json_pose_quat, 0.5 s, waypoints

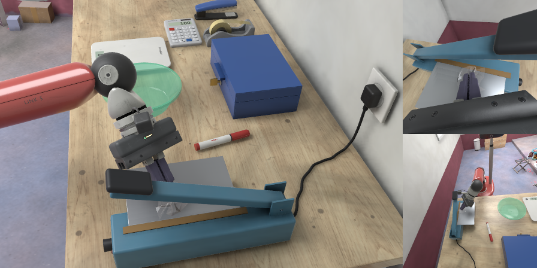R 689 -151 882, 31 -62 -72, -90 -44 0, 2. Camera 639 -589 1443, 17 70 -69, 98 -21 2
{"arm": {"position": [0.689, -0.151, 0.882], "rotation": [0.197, 0.789, -0.489, 0.316], "gripper": 0.002}}

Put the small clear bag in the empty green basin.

{"arm": {"position": [0.677, -0.098, 0.901], "rotation": [0.169, 0.819, -0.461, 0.296], "gripper": 0.001}}
